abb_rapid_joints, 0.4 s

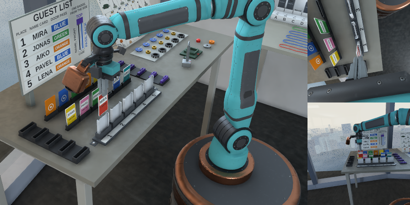R joints -46 -1 100 0 81 -39, 467 424 969, 1 -1 -100, -100 9 -1, 1. Camera -102 1331 1666, 32 -76 -57, -91 -42 6
MoveAbsJ [-46.4,-0.9,99.8,-0.4,80.9,-38.6], vmax, fine, tool0;
g_MoveTo 0.6;

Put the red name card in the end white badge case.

MoveAbsJ [-47.0,-0.6,100.0,-0.1,80.4,-37.9], vmax, fine, tool0;
g_MoveTo 0.2;
